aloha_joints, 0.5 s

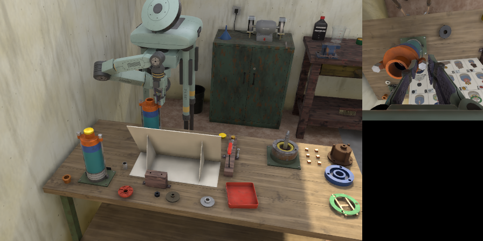R joints 62 106 -46 137 -45 104 -87, 446 56 288, 0 0 -100, 9 100 0, 25. Torso joints 618. Base. Camera 1956 509 1142, -83 -18 -53, -21 98 0
[1.076, 1.855, -0.804, 2.393, -0.792, 1.819, -1.519, 0.21, 0.618, 0.000, 0.000, 0.000]

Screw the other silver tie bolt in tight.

[1.056, 1.827, -0.797, 2.390, -0.800, 1.852, -2.489, 0.21, 0.617, 0.000, 0.000, 0.000]
